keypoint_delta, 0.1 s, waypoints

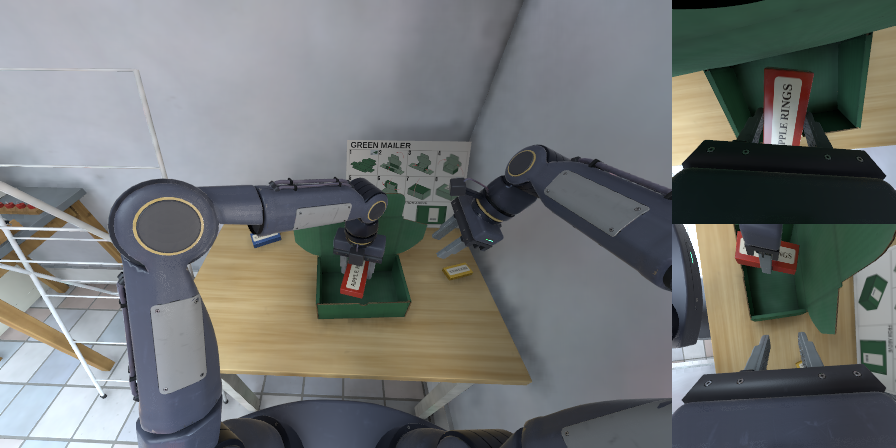R 236 409 368, -37 92 15, 4 -14 99, 40. L 52 510 369, 0 100 0, 97 0 -25, 54. Base. Camera 1430, 0 69 73, 100 0 0

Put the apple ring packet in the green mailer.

R499501500501500500501500499 L539510509495500518509500486 B501500500
